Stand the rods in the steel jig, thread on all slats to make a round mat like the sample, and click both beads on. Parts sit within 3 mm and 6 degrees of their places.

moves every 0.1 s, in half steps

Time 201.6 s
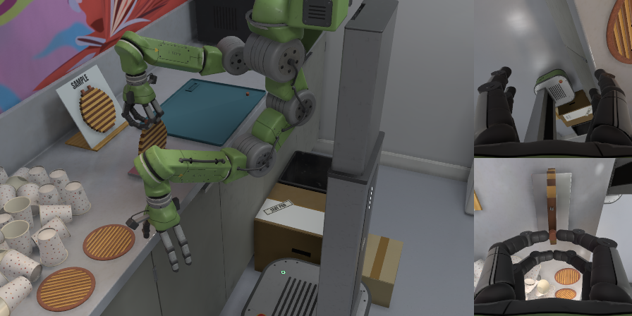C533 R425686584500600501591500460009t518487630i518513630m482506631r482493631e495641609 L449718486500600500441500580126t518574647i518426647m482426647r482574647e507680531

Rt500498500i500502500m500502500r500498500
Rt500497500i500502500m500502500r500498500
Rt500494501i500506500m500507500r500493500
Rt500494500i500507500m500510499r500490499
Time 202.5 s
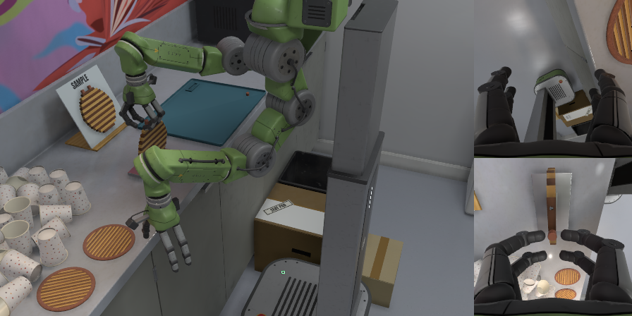C533 R424687584500600500591500460020t518482631i518519630m482517630r482482630e495642609 L449718486500600500441500580126t518574647i518426647m482426647r482574647e507680531

R502484501
R502474501t500503500i500498500m500497500r500502500
R502476501t500505500i500495500m500495500r500505500
hold
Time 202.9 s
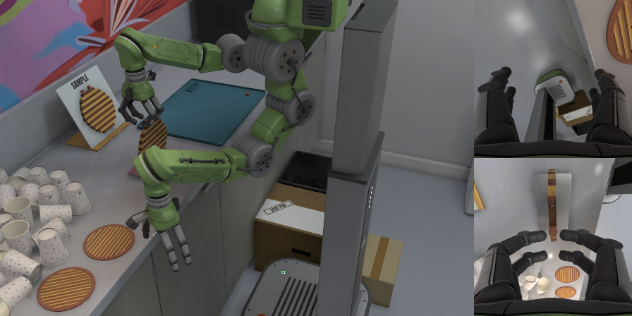C533 R424683584500600500591500460016t518485631i518517630m482516630r482484630e495639609 L449718486500600500441500580126t518574647i518426647m482426647r482574647e507680531

Rt500504500i500495500m500495500r500505500
Rt500503500i500495500m500495500r500505500
Rt500503500i500495500m500495500r500505500
Rt500503500i500495500m500495500r500505500
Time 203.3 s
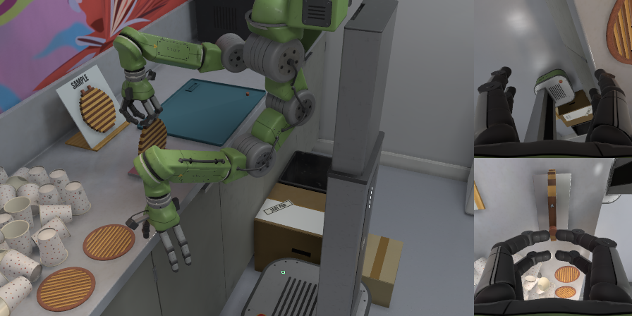C533 R424683584500600500591500460005t518489631i518511630m482510631r482490630e495639609 L449718486500600500441500580126t518574647i518426647m482426647r482574647e507680531

Rt501504500i500495500m500495500r500505500
Rt501504500i500495500m500495500r500505500
Rt500504500i500496500
Rt500500499i500498499m500498499r500502499
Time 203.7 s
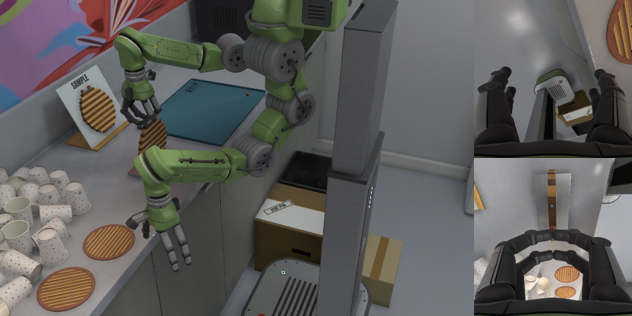C533 R424683584500600500591500460000t519493631i518506631m482506631r482493631e495639609 L449718486500600500441500580126t518574647i518426647m482426647r482574647e507680531

Rt500502498i500496497m500495497r500505497
Ri500496497
hold
R503500503i500497499
R503506503
R505514503m500496498r500504498
R505520503
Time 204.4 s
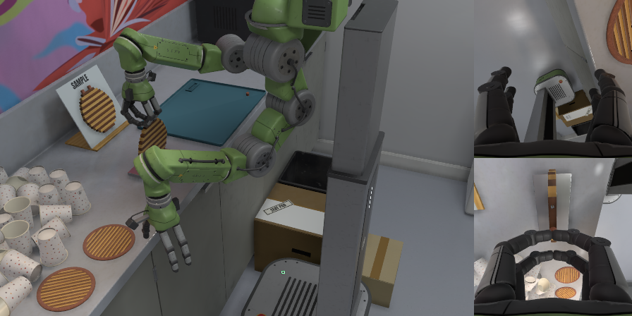C533 R424684584500600500592500460000t519493630i518506630m482506631r482494631e495640609 L449718486500600500441500580126t518574647i518426647m482426647r482574647e507680531

R505524503t500503499i500495498m500494497r500506497
R505530503t500506498i500491496m500490494r500510494
R505536503t500507497i500489495m500487492r500513492
R505542505
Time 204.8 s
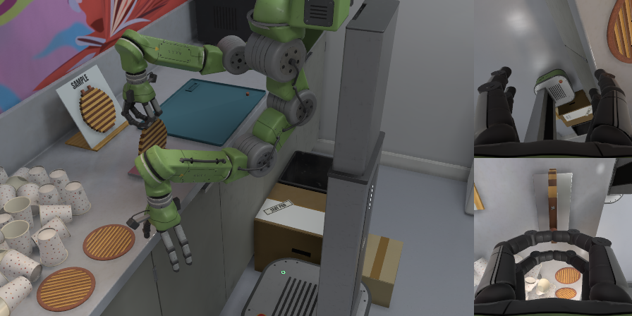C533 R424685584499600501592501460000t519494628i518505627m482505631r482494631e495641609 L450718486500600500441500580126t518574647i518426647m482426647r482574647e507680531

R507548506
R507548506
Rt500506500i500489498
hold
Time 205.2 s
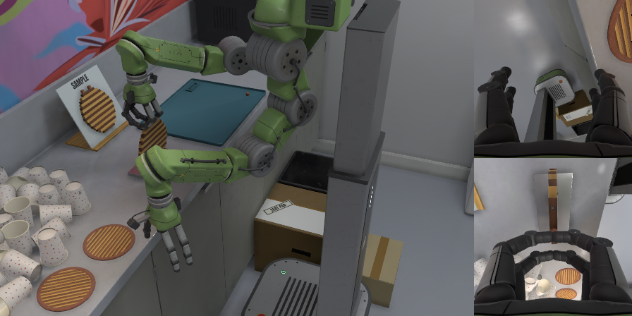C533 R424686584499600501591502460000t519494626i518506626m482505631r482494631e495641609 L450718486500600500441500580126t518574647i518426647m482426647r482574647e507680531

hold
R505528505
R503512503
R501498502
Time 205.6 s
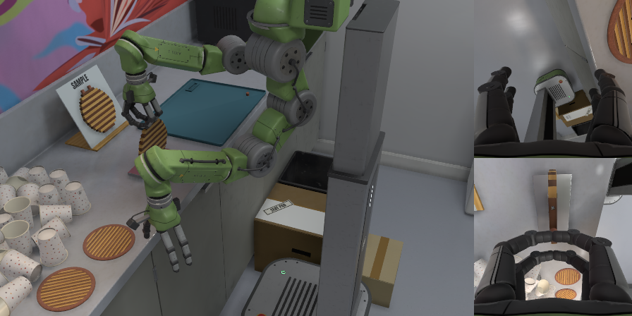C533 R424685584500600502592501460000t519494628i518505628m482505631r482494631e495641609 L449718486500600500441500580126t518574647i518426647m482426647r482574647e507680531

R499486502i500490497
R502486501t500502499i500495498m500494495r500506495
Rt500494500i500505500m500504498r500496498
Rt500489502i500512501m500512500r500489500
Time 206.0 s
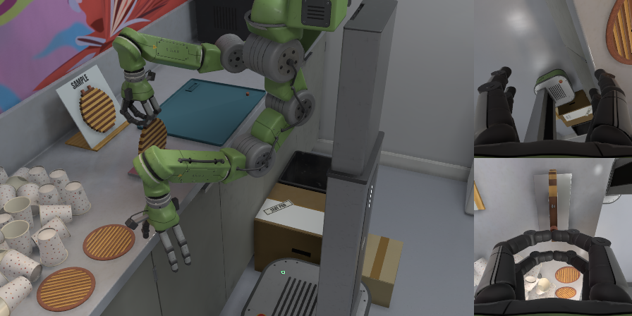C533 R424684584500600501591500460000t519491629i518506629m482507629r482493629e495639609 L449718486500600500441500580126t518574647i518426647m482426647r482574647e507680531

Rt500489502i500513501r500488501
Rt500493501
hold
Rm500502500
